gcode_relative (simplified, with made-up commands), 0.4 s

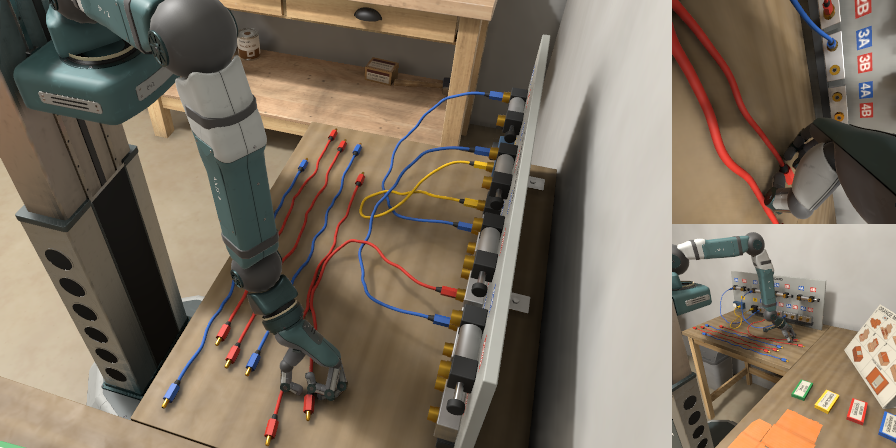R 512 -304 1, -1 -55 -84, 99 12 -9, 12, tips 18 28 107, 17 66 107, 6 43 74. Base. Camera 694 -741 874, -21 67 -71, 95 30 0

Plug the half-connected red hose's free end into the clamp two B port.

G91 G1 X0.9 Y-0.1 Z-2.1 A0.0 B0.0 C0.0 S5.5
M100 (thumb) 0.0 5.4 0.5
M100 (index) 0.3 -5.1 0.3
